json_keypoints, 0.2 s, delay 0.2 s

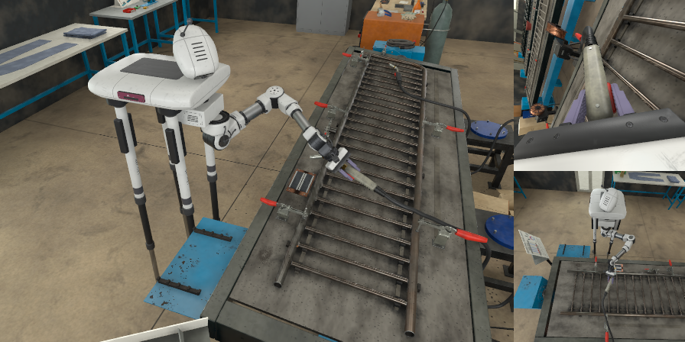R 878 71 220, 79 4 -61, -43 -67 -60, 42. Base. Camera 981 -1402 1248, -29 76 -58, 94 35 -1
{"arm": {"points": [782.9, 66.0, 293.9, 891.1, 91.9, 239.2, 864.0, 50.2, 201.5]}, "base": [0.0, 0.0, 0.000]}

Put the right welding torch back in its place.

{"arm": {"points": [781.2, 69.0, 294.6, 888.7, 89.3, 238.6, 865.9, 53.8, 206.8]}, "base": [19.7, 47.7, -0.002]}
